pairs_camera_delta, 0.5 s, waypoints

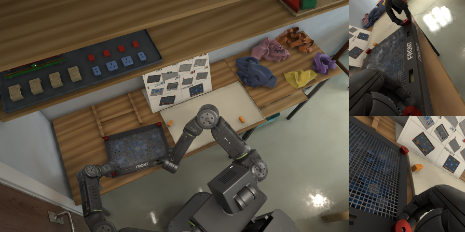R -26 224 1367, -4 47 88, 10 -87 47, 20, tips 13 24 104, 20 56 105, 5 56 106, -8 35 47, -18 34 43. L -320 302 1310, -4 47 88, -77 55 -33, 17, tips 13 -25 104, 20 -54 104, 5 -56 105, -8 -34 48, -18 -35 43. Base. Camera 1362, 4 -47 -88

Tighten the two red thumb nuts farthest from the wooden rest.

R: position x=+0 y=-2 z=-1 grip=-16 thumb thumb_x=+2 thumb_y=+19 thumb_z=-6 index index_x=-2 index_y=-9 index_z=-2 middle middle_x=-1 middle_y=-8 middle_z=-3 ring ring_x=-1 ring_y=+2 ring_z=-1 little little_x=+0 little_y=+0 little_z=+0 | L: position x=+0 y=+0 z=+0 grip=-15 thumb thumb_x=-1 thumb_y=-18 thumb_z=-6 index index_x=-1 index_y=+5 index_z=-1 middle middle_x=+0 middle_y=+8 middle_z=-3 ring ring_x=+0 ring_y=+0 ring_z=+0 little little_x=+0 little_y=+1 little_z=+0 | base forward=+0 left=+0 turn_left=+0.0
